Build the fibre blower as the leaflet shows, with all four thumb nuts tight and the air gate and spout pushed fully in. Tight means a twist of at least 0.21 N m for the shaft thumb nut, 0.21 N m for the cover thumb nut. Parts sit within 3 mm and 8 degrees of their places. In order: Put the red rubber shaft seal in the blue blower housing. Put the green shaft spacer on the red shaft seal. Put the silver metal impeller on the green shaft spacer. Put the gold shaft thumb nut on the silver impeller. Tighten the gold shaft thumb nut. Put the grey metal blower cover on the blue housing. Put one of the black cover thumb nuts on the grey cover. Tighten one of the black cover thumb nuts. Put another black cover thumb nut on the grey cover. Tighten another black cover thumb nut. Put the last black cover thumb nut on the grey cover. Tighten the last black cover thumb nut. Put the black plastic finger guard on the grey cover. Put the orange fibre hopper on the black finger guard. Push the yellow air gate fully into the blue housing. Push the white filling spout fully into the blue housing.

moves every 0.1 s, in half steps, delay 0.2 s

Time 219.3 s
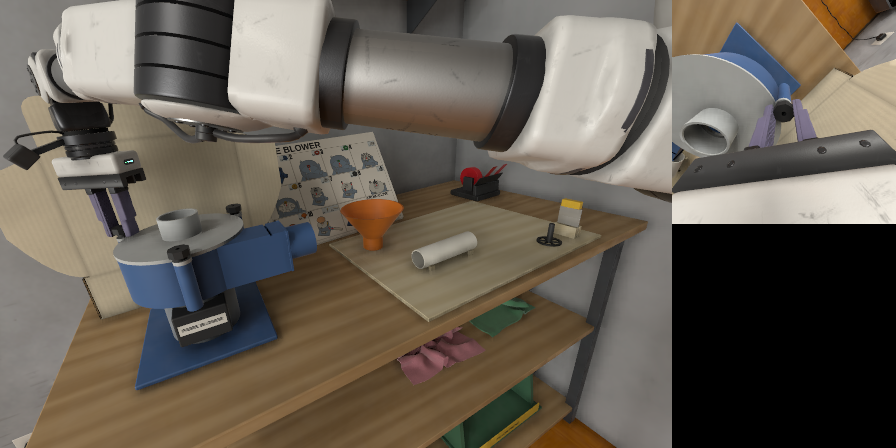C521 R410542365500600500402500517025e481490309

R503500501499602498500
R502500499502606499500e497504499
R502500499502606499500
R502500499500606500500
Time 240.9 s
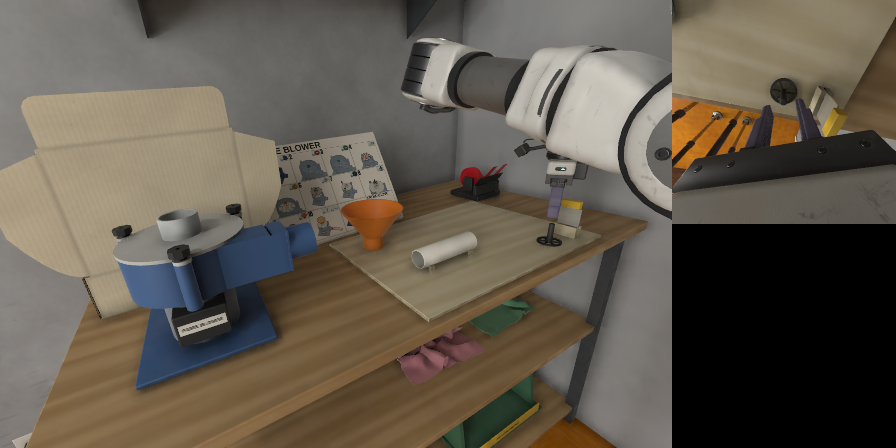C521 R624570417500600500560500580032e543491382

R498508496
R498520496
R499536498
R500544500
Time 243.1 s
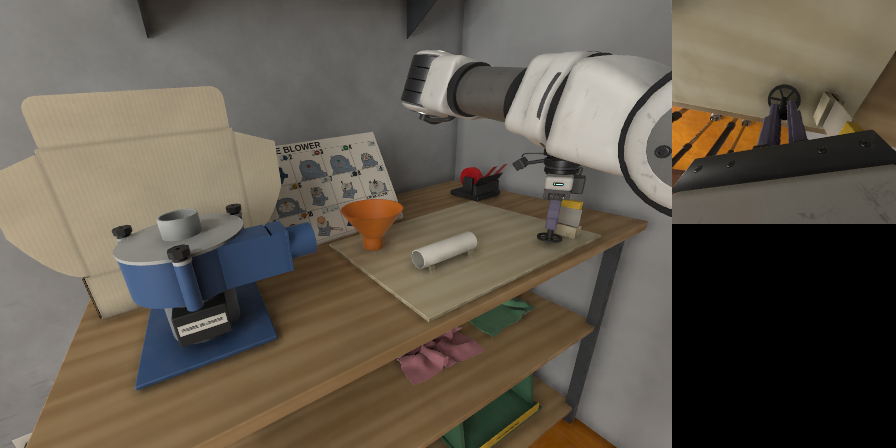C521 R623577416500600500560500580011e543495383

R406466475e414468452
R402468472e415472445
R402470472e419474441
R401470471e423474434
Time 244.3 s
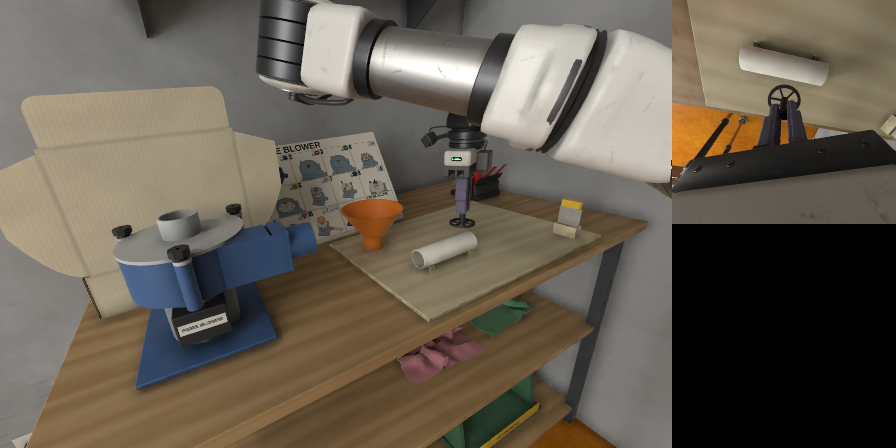C521 R561556398501600500561500579011e494484343

R402470472500502500500e471490411
R402470472
R402470472
R402470472
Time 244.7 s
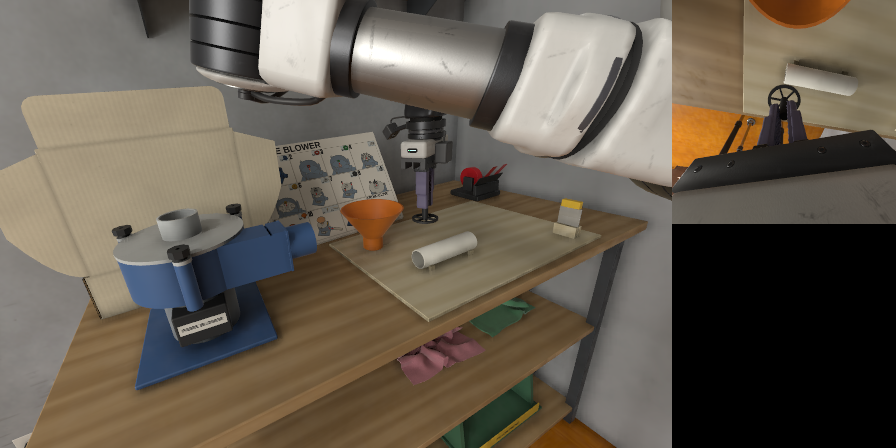C521 R540549392501600500562499579011e486483323

R403470474e491496428
R403470474498502501500e496492432
R402470472e499494437
R402470472
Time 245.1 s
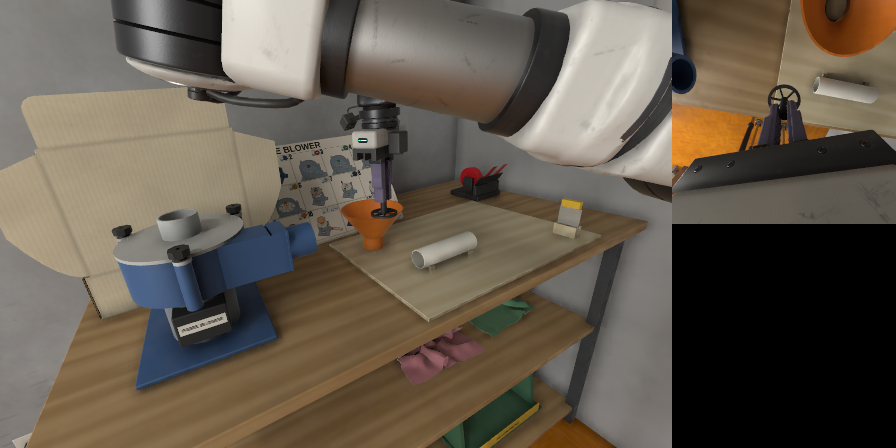C521 R518542386501600500562499579011e482483305

R402468472
R402470472
R402470472e504498460
R403470474501502502500e506494468
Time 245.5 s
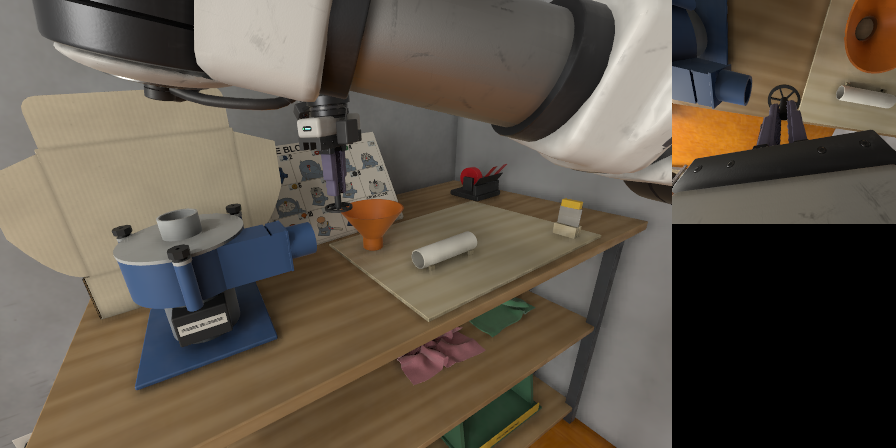C521 R497536380501600500562500578011e482483293

R403468474e505494475
R402470472e508484480
R402470472e507482487
R402470472e504490495
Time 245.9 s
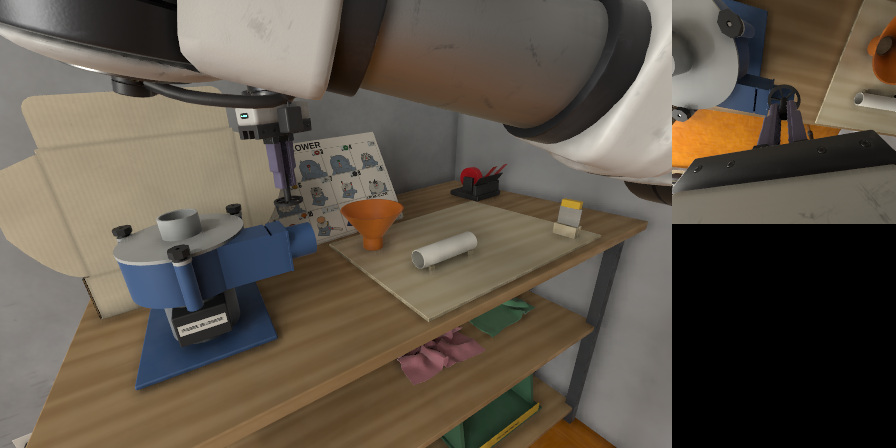C521 R476529374500600500563500577011e483483285

R402472472500502500500e501496502
R402476472e498498510
R402480472e498498517
R408494476
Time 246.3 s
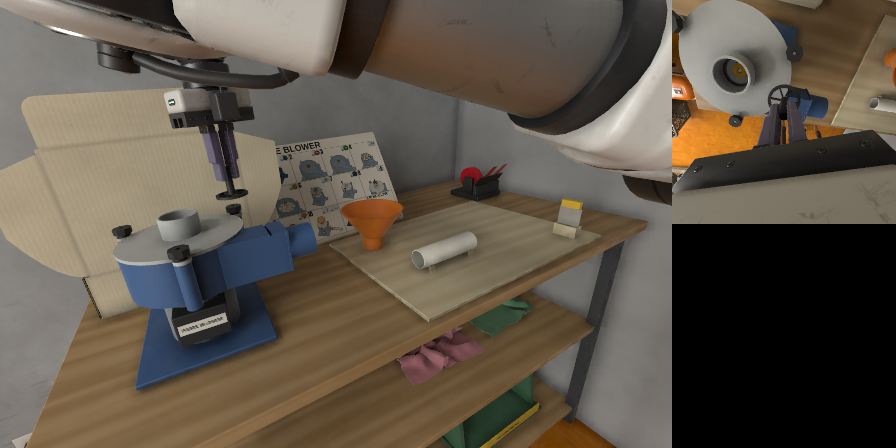C521 R454523368501600500564499577011e484480284

R424510479
R456524489
R486526498
R499518503
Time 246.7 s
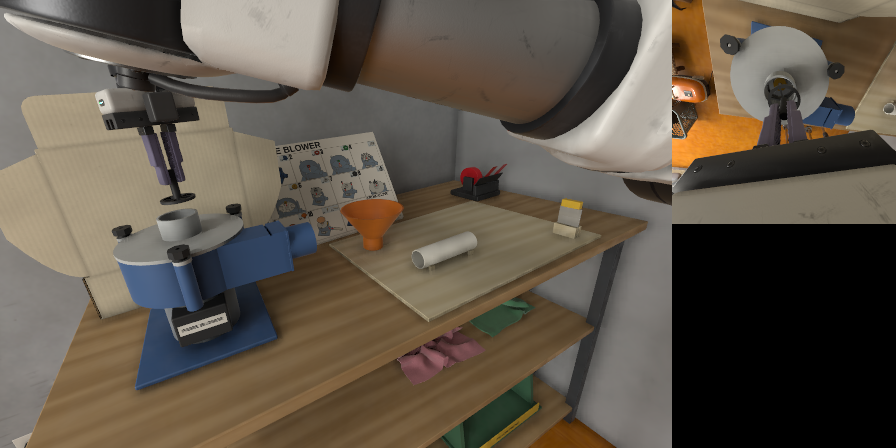C521 R436522363501600500564499577011e483482288

hold
hold
hold
R502500499
R501502497
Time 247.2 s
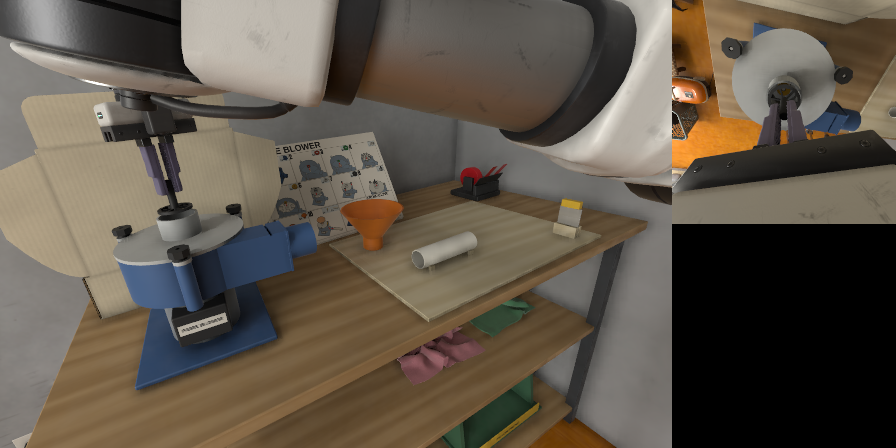C521 R435525363500600500564500577011e482484287

R501506497
R502508499
R500510500
R500512500
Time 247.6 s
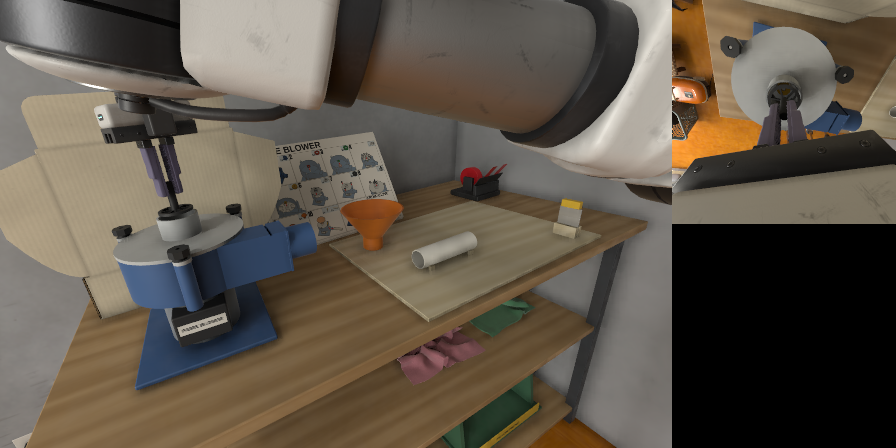C521 R436526363500600500564500577011e482484287

R500518500
R500524500e498506496
R500530500e498508496
R500530500e498510496
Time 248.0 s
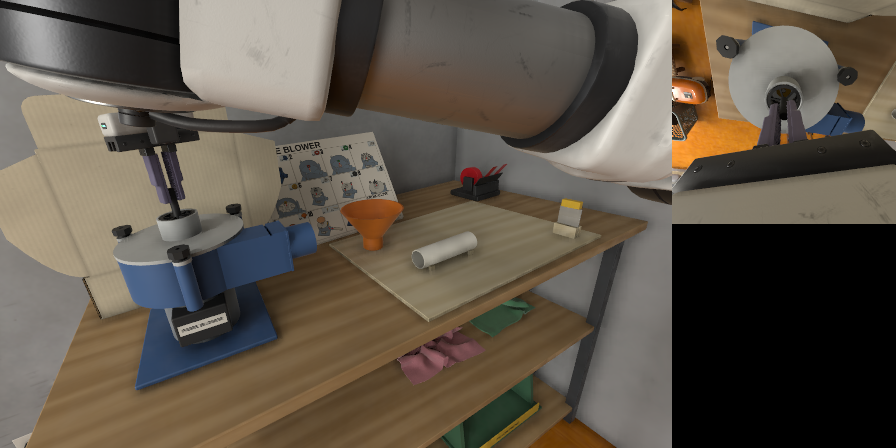C521 R436529363500600500564500577011e482486286

R500524500
R500514500
R500506500
R500502500
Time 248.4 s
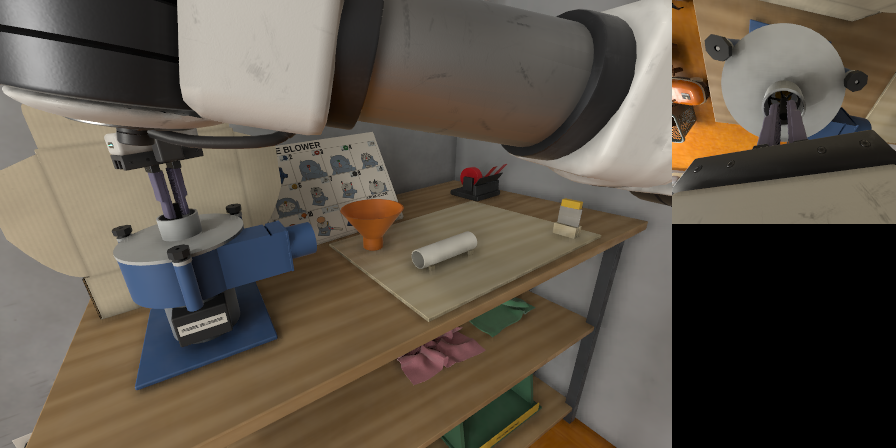C521 R436535363500600500564500577011e481488286

hold
hold
R500500500500500500510
hold
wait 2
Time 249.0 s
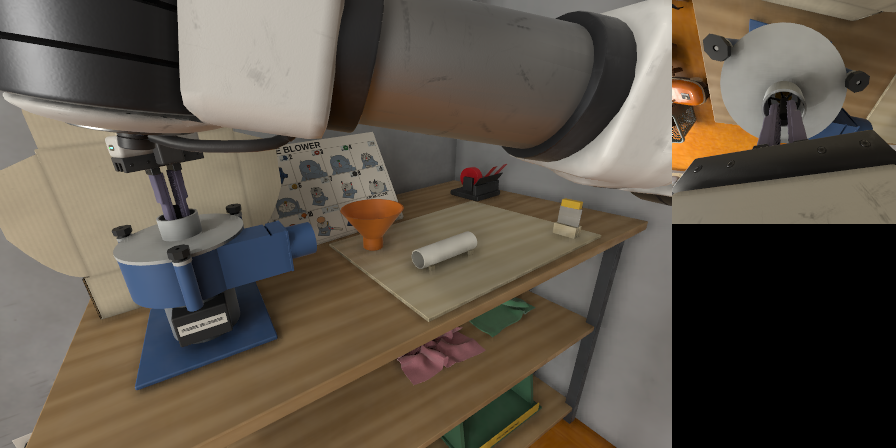C521 R436536363500600500564500577011e481488285

hold
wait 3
R500488500
R500474500
R500456500
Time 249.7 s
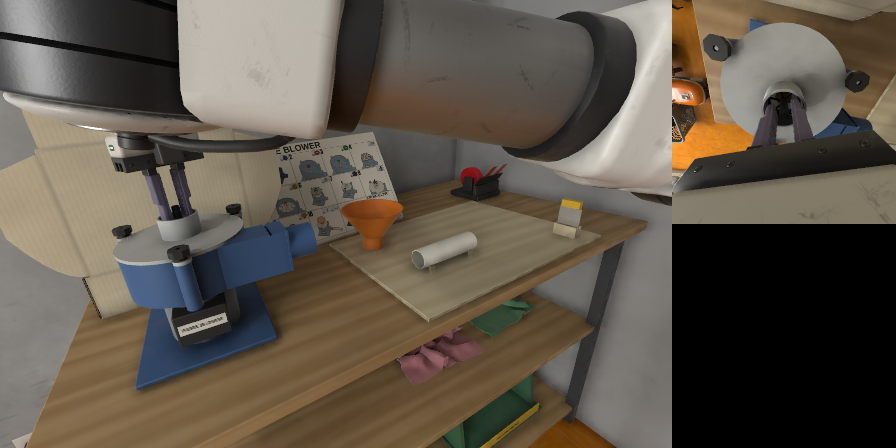C521 R436535363500600500564500577021e481488285

R500444500
R500450500
R500466500
R500484500e504486503
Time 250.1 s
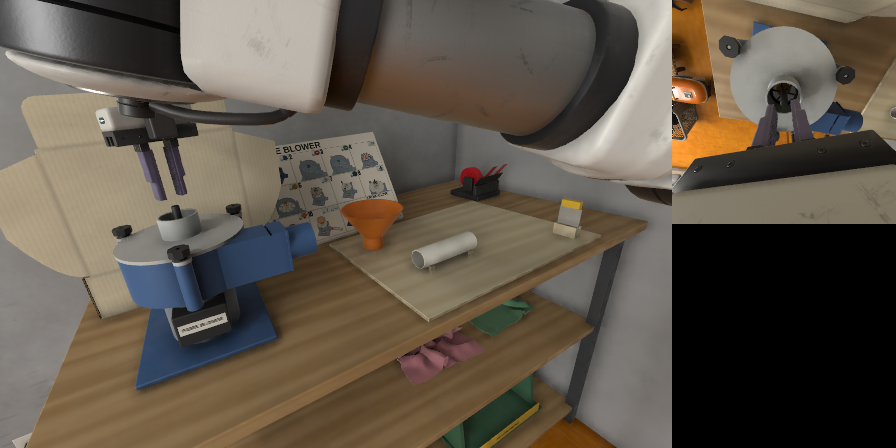C521 R436526363500600500564500577021e482485287

hold
R500500500
hold
B499500500
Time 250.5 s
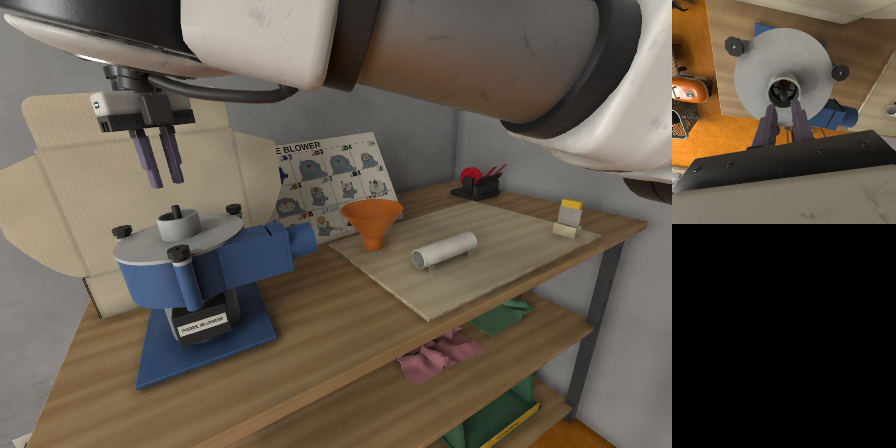C521 R436522363500600500564500577021e483482288

B492499500
B478496500
B463494500
B452493500
B445492500
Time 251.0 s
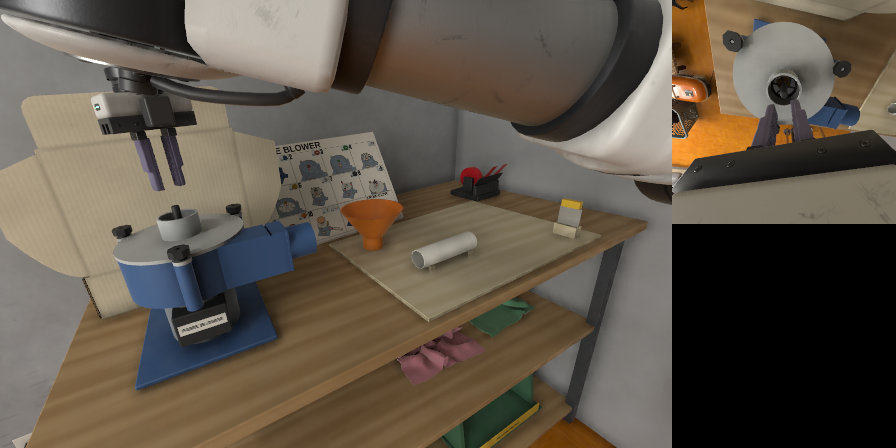C521 R439523358500600500564500577021e488482281

B443491501
B445492501
B452493500
B464495500
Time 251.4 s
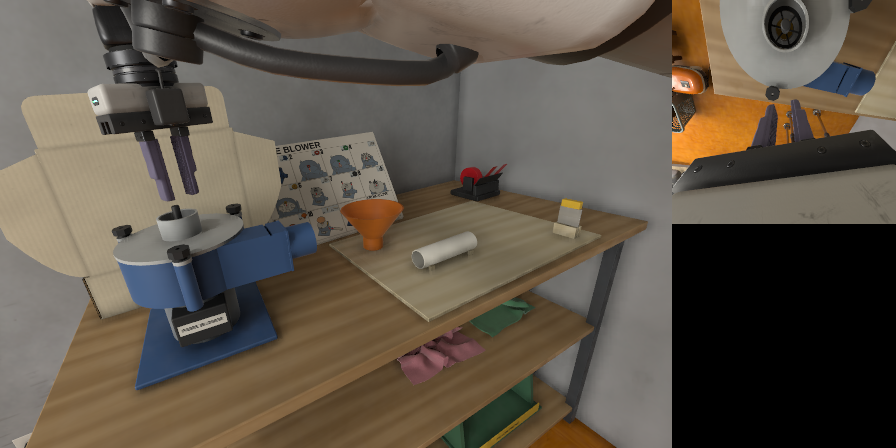C521 R451523341500600500564500577021e499482266

B478496500
hold
hold
hold
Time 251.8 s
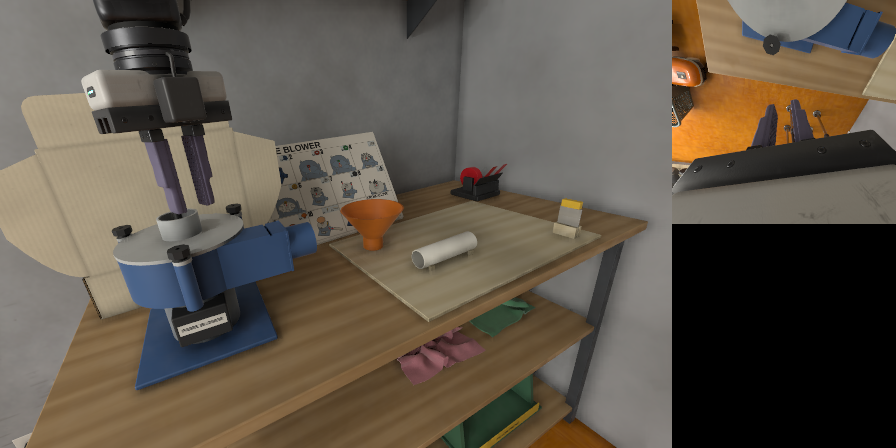C521 R462522327500600500564500577021e508482252

hold
hold
hold
hold
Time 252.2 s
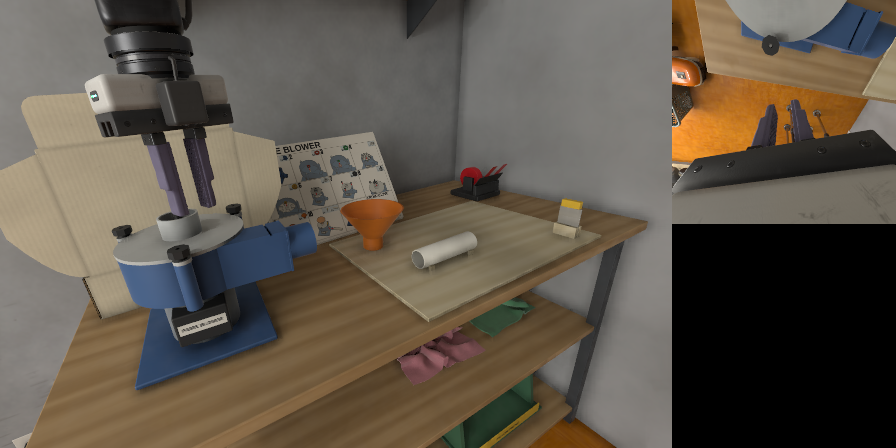C521 R461523328500600500564500577021e508482252

R505496504502498499509
R512492514504494498500
R530502536506486495500
R548516556511480492500
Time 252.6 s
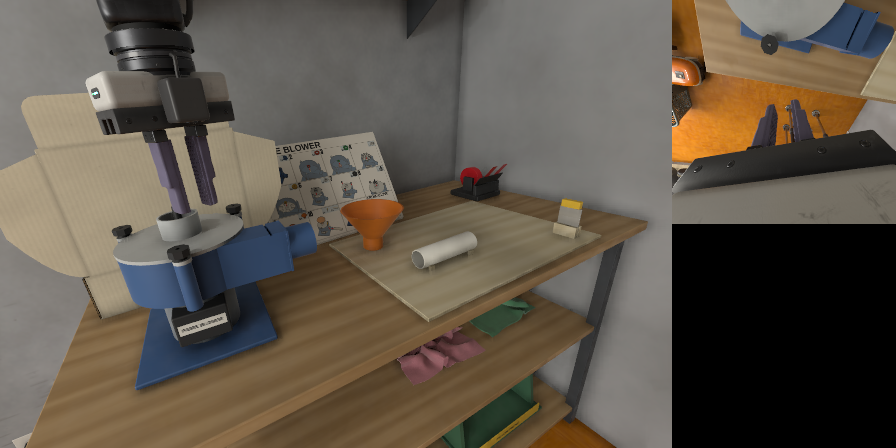C521 R462522328500600501563499578021e508482252

R560528570513476491500e494518510
R562532576515476490500e495516512
R564534579516476492500
R564534579516474492500
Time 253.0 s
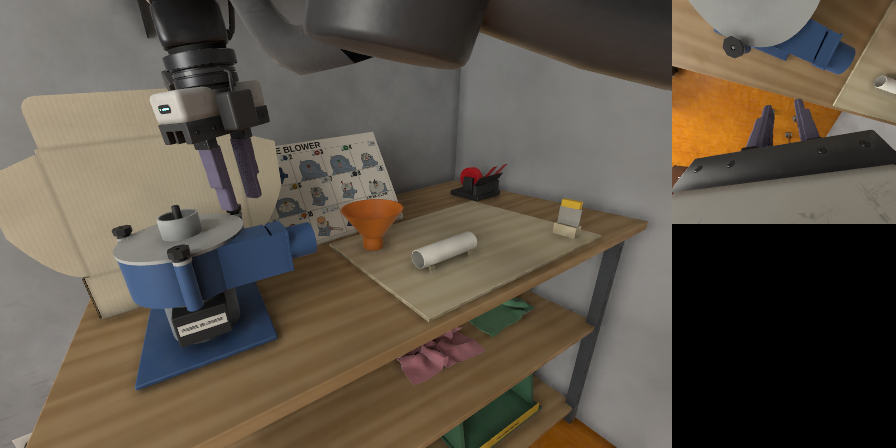C521 R473526341506599510550489586030e508485254

R564534579517474493500
R564536579517474493500e495520516
R564536579518476495500e496518518
R561534578518476495500e496518522
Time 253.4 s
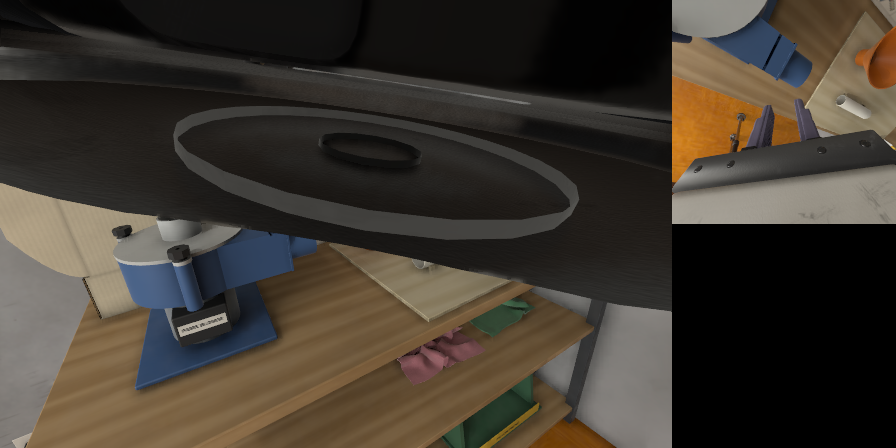C521 R487533358508597523532476592030e506490258

R561534578519474497500e496520527
R561534578519474497500e497520529
R561534578519476497500e499516532
R559534578520476499500e501510540
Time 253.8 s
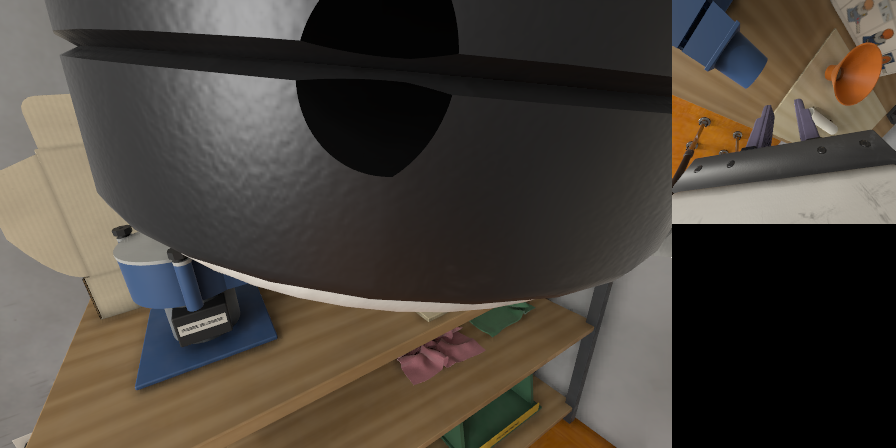C521 R500541375505593536513463592030e505494263

R559534578519474501500
R559534578519474501500
R554532573517476502500
R547528563514480502500e509504552
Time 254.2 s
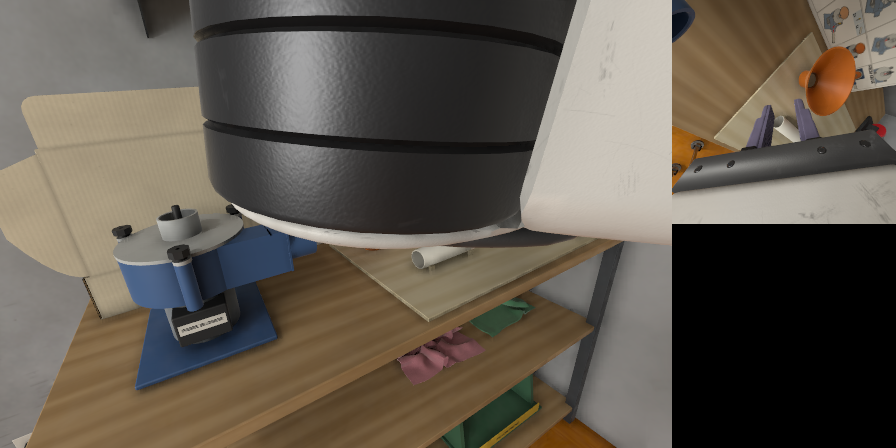C521 R514548392498587549496451587030e505496272

R535520545510486502500
R519510528508490503500
R509504513
hold
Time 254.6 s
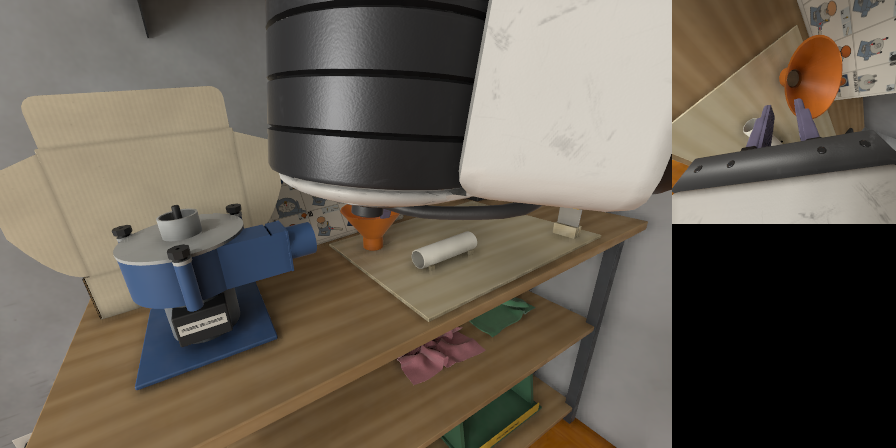C521 R523553404490582556485443581030e507498283

hold
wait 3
R496500500
hold
hold
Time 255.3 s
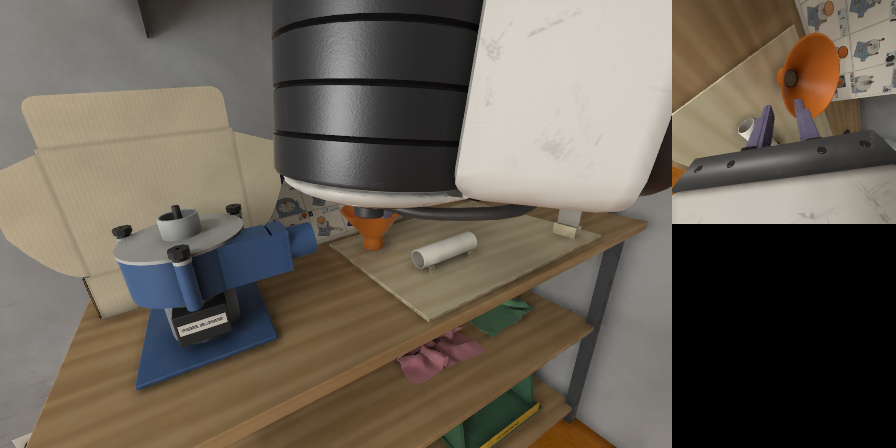C521 R524554405489581557485442580030e507499284

hold
R501510506
R500520513
R500532521
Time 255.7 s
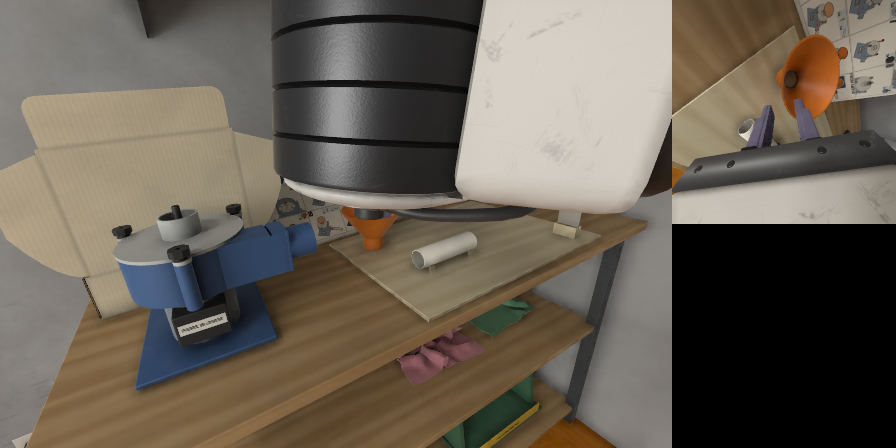C521 R523554405489581557485442580030e507499284

R498538526e506516524
R497540529
R496540527
R496532522
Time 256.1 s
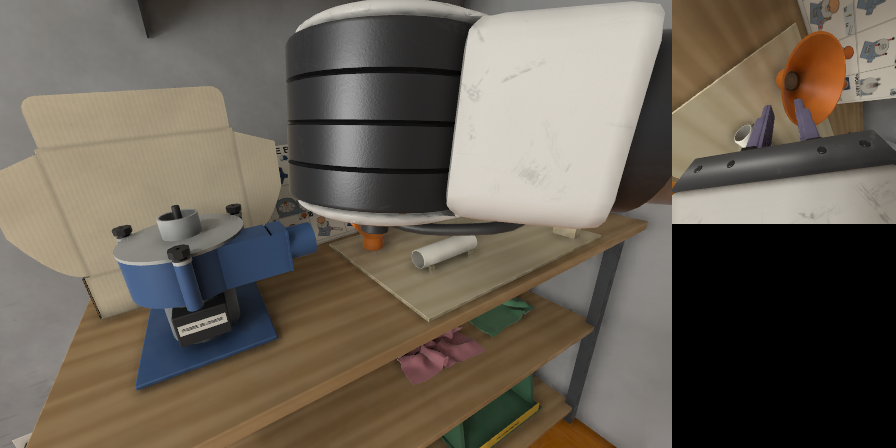C521 R523560409489581557485442580030e508502288

R497522515
R497512508
hold
hold
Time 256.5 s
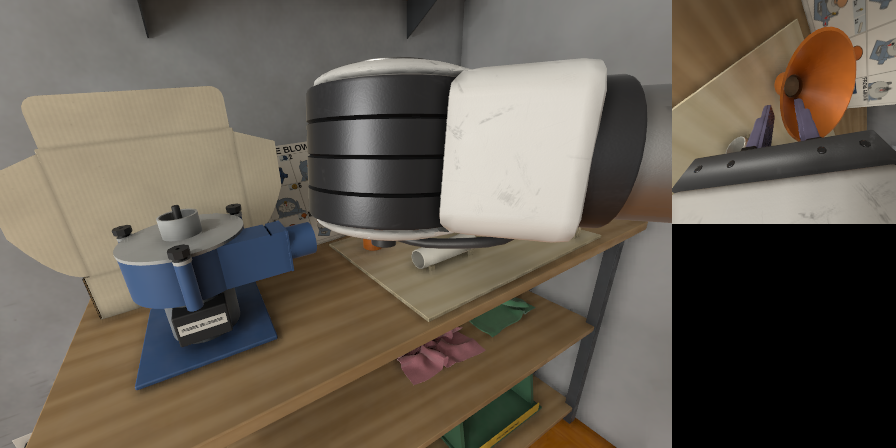C521 R522567414489581557485442580030e509507293

R500500500500500500495
hold
hold
hold
R500498500500500500495
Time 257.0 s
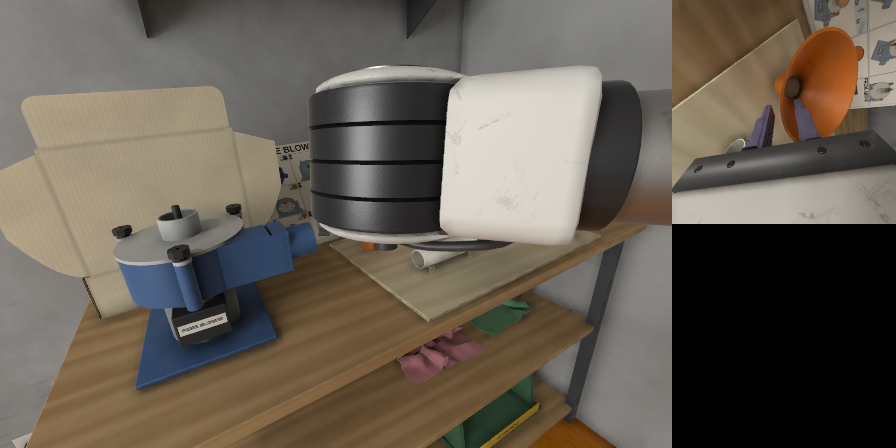C521 R522568415489581557485442580025e510507293

hold
R500500500500500500495
hold
R500500500500500500495
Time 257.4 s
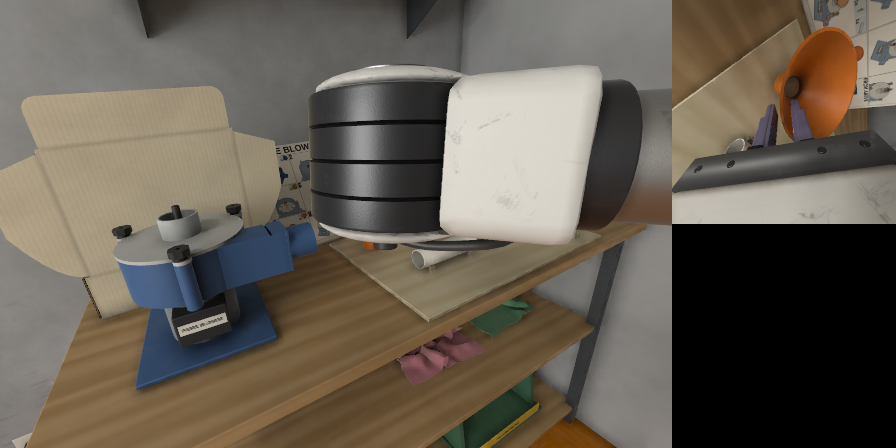C521 R522567415489581557485442580015e510507293

hold
R500500500500500500497
hold
R500500500500500500497
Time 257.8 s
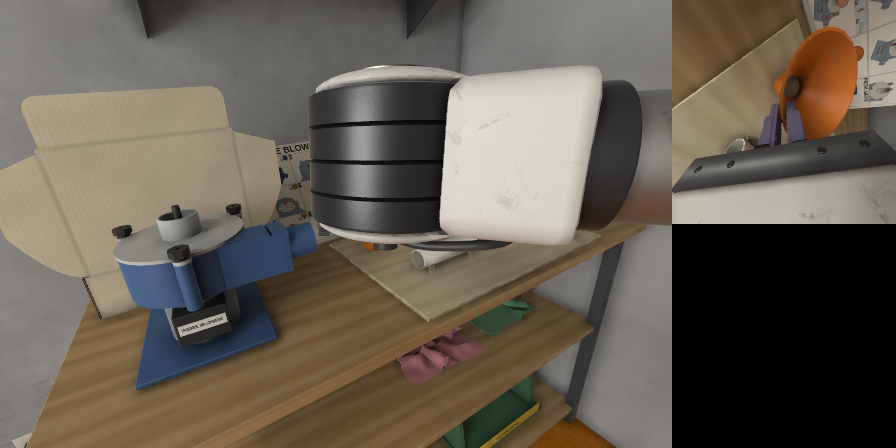C521 R522567415489581557485442580004e510507293

hold
hold
R500488500500500500504
R500472500e501480502
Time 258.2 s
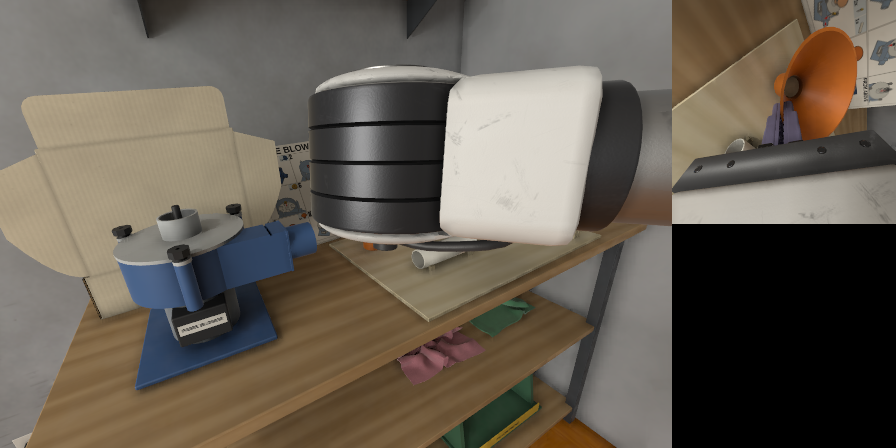C521 R522567415489581557485442580003e510507293

R500448500e501466497
R500428500500500500500e502464499
R498412496e502460495
R495400496e503452494
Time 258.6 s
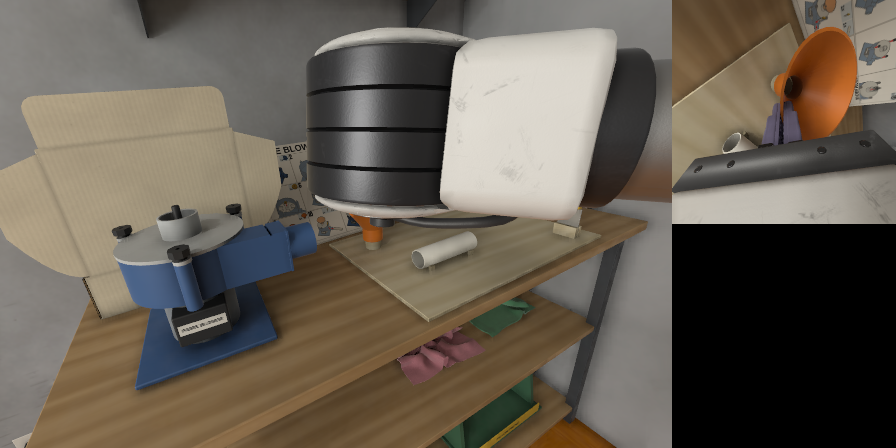C521 R522560415489581557485442580003e510503293

R489394492e503448485
R481394485e503452485
R471398479e501456477
R463406472e500462470
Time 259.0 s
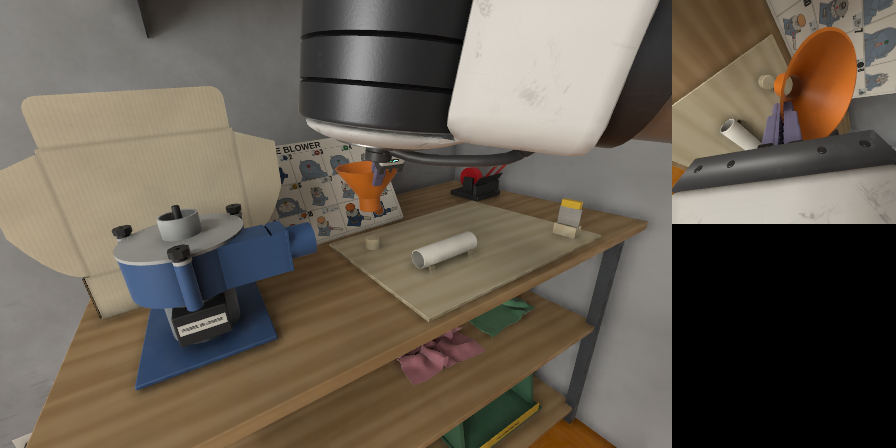C521 R520538413489582557485442580003e510493291

R451416462e497470461
R442426454e495478455
R431442446e492486450
R424456441e491494448
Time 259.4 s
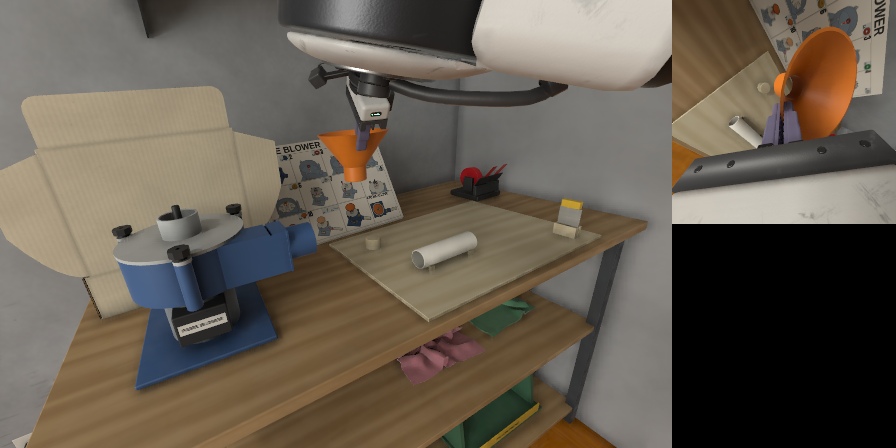C521 R511518406489581557485442580003e510485285

R419470436e490504447
R416480435e491508448
R416484434e492510450
R416484435e494512454
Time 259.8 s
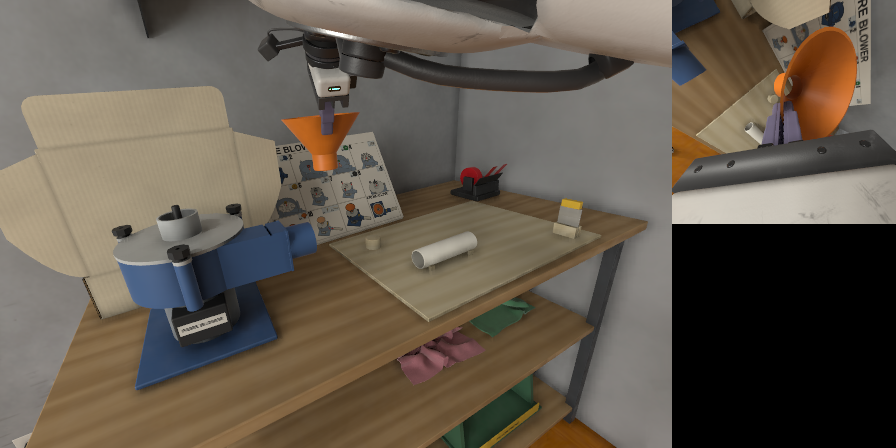C521 R495509393489582557485442580003e508484273

R416486435e497510459
R416486435e498508465
R416486434e498508467
R416486434e499506473
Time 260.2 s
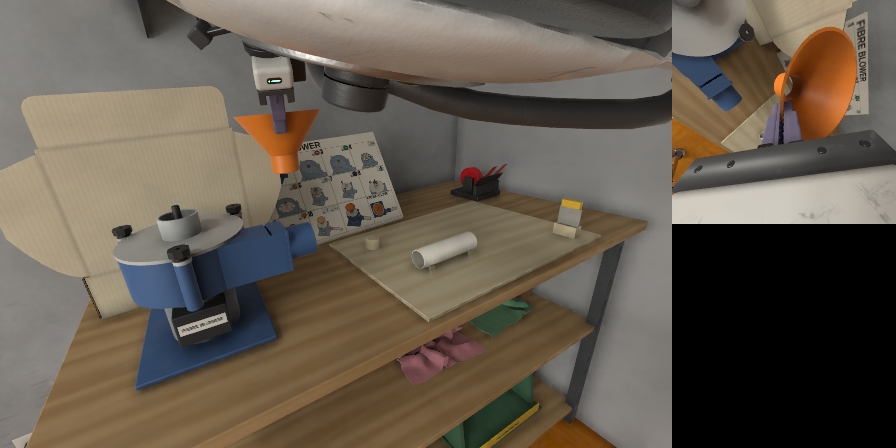C521 R476506379489581557485442580003e507486263

R416486434e499508480
R416486435e500504487
R416490435e502500490
R418496434e500506496
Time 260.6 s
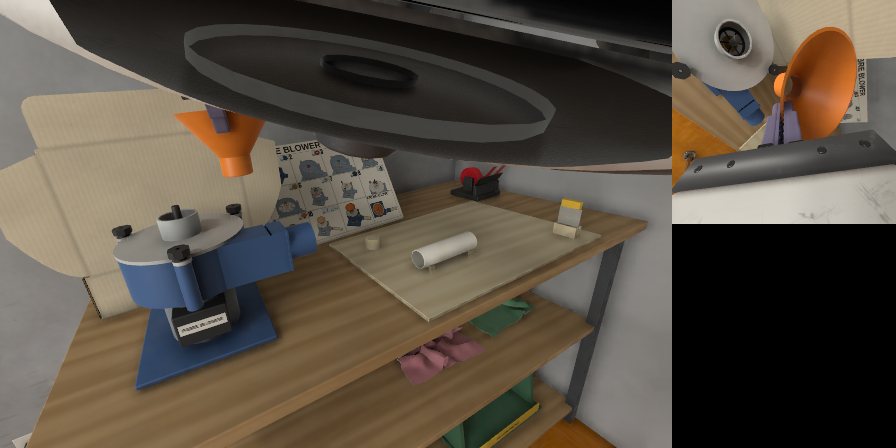C521 R458503364489582557484442580003e507488258

R425508440e497510499
R438522451500500500500e496512502
R463530472e496514500
R486530491e498516492
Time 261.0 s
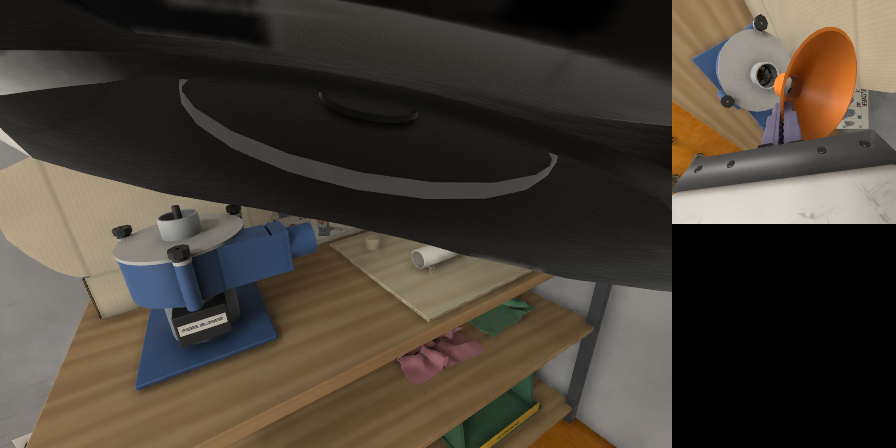C521 R441504350489582557484442580003e506489257

R500516500
hold
hold
R500500500
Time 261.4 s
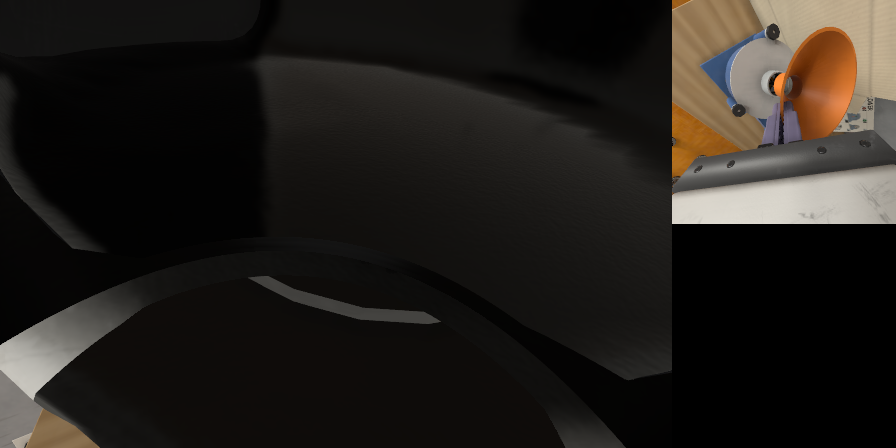C521 R438509348489582557485442580003e506492256

R500502500
R500508500503500501500
R500514500
R502518499502500499500
R503518501502500499500
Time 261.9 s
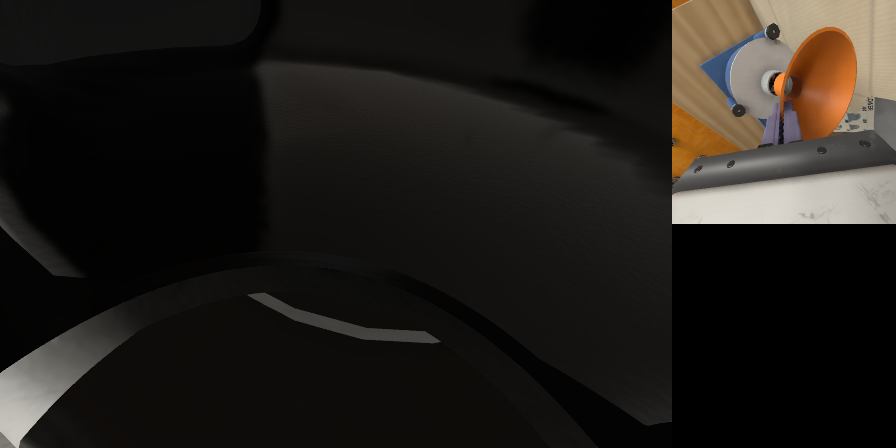C521 R438509348489581557485442580003e506492255

R501514502
R500510500
R500510500
R500510500
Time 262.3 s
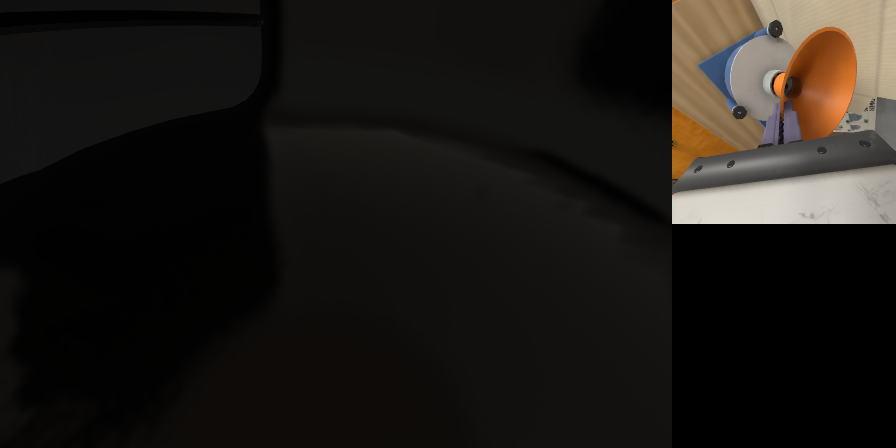C521 R438513348489581558484441579003e505495254

R500514500
R500520500
R500526500
R500526500
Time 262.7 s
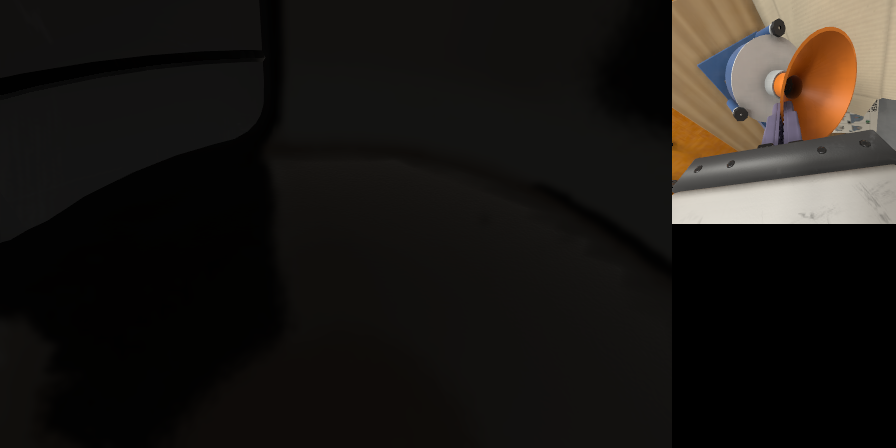C521 R438516348489581558484441579003e505497253

R499522498
R499514498
R500506500
hold
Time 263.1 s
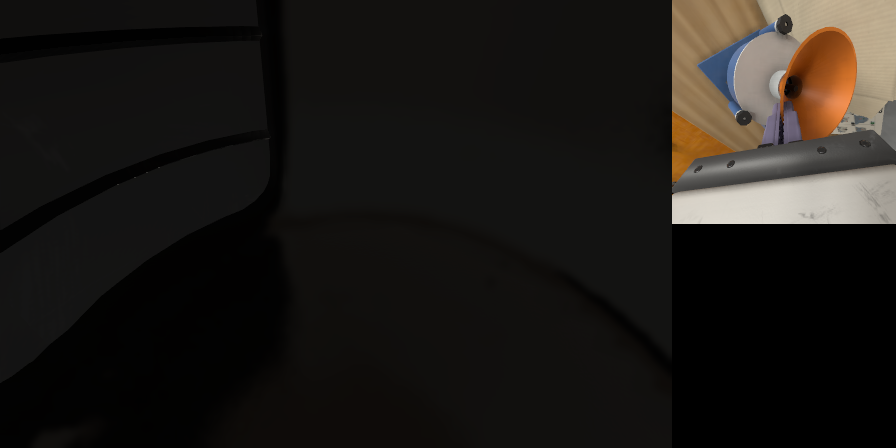C521 R438521348489581558484441579003e505500252

hold
hold
R500500500500500500514
hold
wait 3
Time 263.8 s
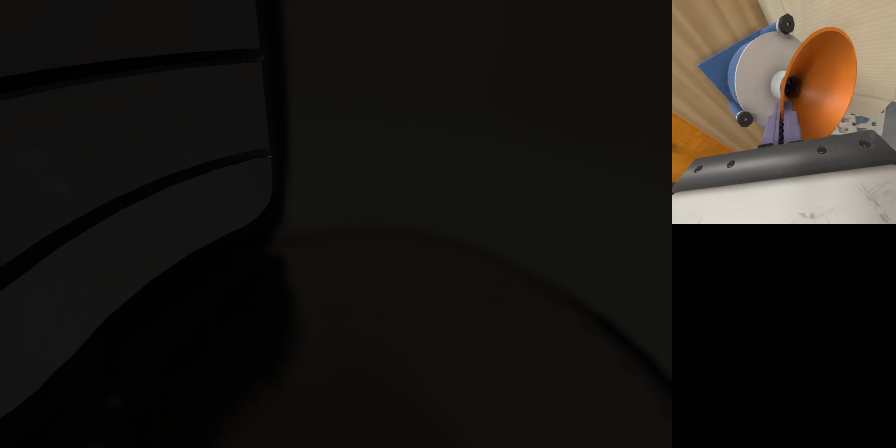C521 R438522348489581558485441579003e505500252

hold
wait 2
R503490492e503488489
R505478484500500500540
R507458469500500500540
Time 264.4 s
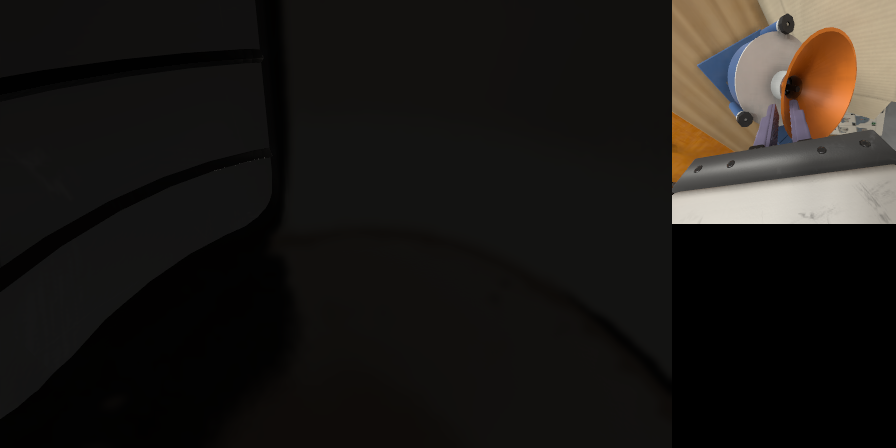C521 R438522348489581558484441579017e505500252

R515448465497500499540
R546464485495498498540
R580486510492496497533e511478465
R597506526490496498500e509482470
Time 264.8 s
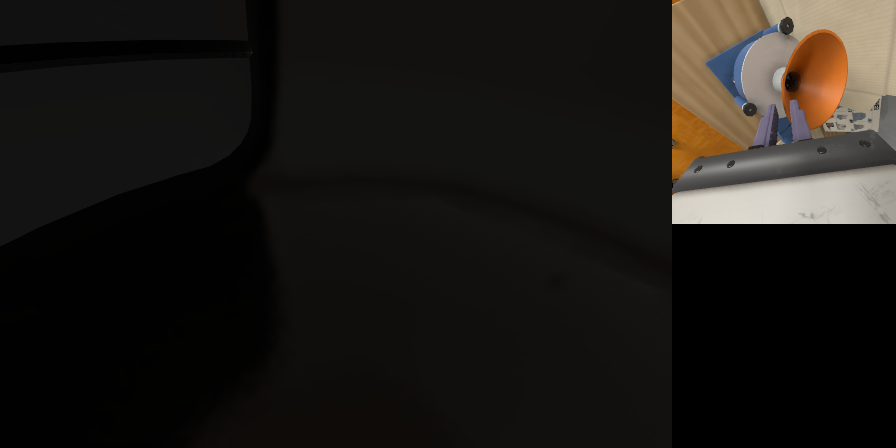C521 R440514343489581557484442580025e506496248

R599516534490496498500e507484483
R597522539492496497500e503488496
R596524540491496496500e504482503
R596524540492496497500
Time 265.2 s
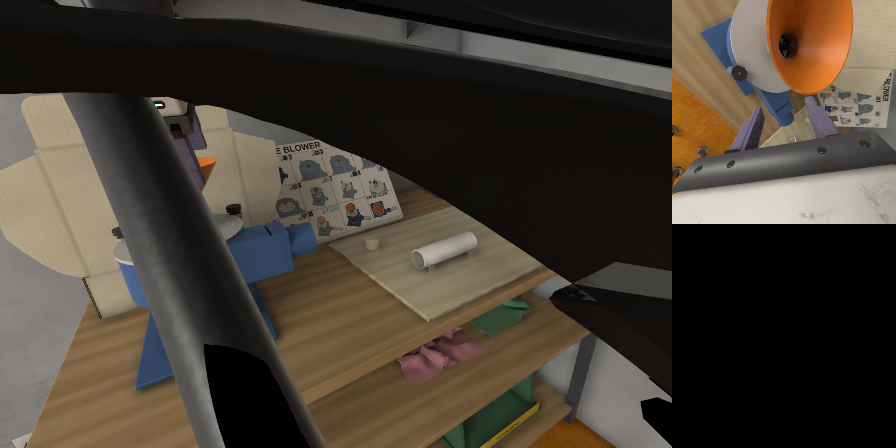C521 R459514347488585552481447583058e508492242

R596524540492496497500
R594524541492496497500e499482528
R594524541492498497500e499480532
R596524540491498496500e499478541
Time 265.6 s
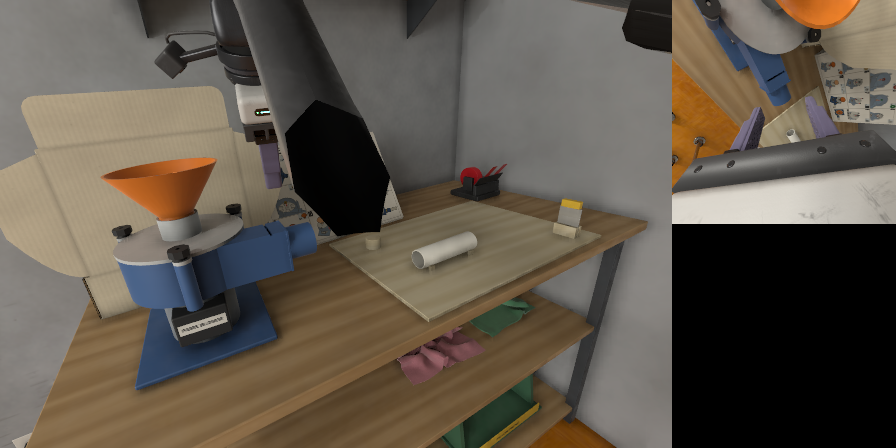C521 R480519356488588546477452585058e508489243

R594524541491496496500e499478546
R594526541492496497500e500478552
R594524541492496497500e501482558
R596524540492496497500e504482563
